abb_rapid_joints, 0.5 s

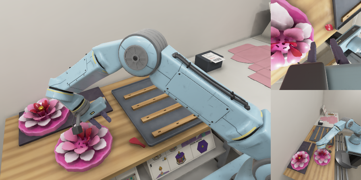R joints -33 52 13 74 -50 102 34, 499 317 98, -24 -43 -87, -21 -85 48, 36. Torso joints 530. Base. Camera -27 386 615, 74 -32 -59, -45 -89 -8
MoveAbsJ [-32.7,52.5,12.7,73.6,-50.5,101.5,34.1], vmax, fine, tool0;
g_MoveTo 35.6;
Set_torso [529.7];
Set_base [0.0,0.0,0.0];

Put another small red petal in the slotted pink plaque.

MoveAbsJ [-26.2,52.4,19.5,78.9,-50.7,100.5,16.0], vmax, fine, tool0;
Set_base [0.0,-0.1,0.0];
